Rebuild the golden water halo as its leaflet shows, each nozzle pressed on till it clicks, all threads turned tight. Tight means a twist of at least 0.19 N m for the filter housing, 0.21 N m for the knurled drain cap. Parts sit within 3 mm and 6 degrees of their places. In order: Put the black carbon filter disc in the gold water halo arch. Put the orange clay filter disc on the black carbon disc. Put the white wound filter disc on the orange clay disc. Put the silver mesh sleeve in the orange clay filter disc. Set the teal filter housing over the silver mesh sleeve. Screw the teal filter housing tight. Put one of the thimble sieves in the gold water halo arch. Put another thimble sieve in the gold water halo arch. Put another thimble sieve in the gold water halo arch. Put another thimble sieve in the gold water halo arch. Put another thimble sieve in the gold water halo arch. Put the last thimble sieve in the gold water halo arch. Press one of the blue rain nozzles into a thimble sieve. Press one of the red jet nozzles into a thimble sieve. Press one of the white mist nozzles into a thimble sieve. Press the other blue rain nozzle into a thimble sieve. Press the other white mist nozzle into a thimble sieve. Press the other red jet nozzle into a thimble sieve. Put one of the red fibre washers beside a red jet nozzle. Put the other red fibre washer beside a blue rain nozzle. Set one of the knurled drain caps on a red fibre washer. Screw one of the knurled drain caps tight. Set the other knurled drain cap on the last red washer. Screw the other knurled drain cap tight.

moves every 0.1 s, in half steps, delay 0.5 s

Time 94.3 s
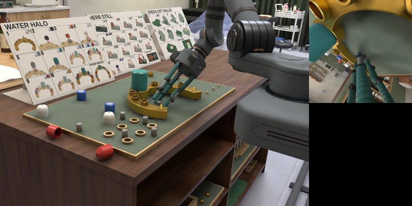C520 R512595513442570458558571540034e560487530

R497500500519500471500
R497498500521500472500
R497498500521500472500
R497500497519500471500
R499502499518500475500
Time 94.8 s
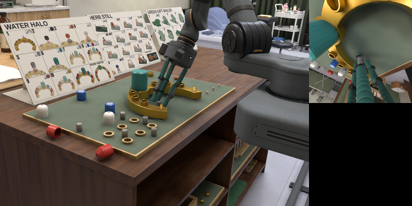C520 R512594513462588471572548551034e550475510

R497502500516500479500
R500500500512500483500
R500500500507500487500
hold
hold
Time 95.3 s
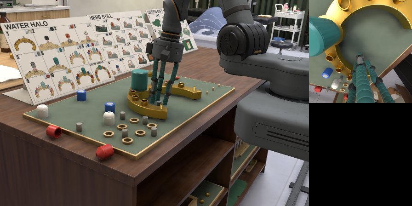C520 R511594513489599491581514557034e541471495

hold
hold
R504502499501500499500
R507502502
R506502500
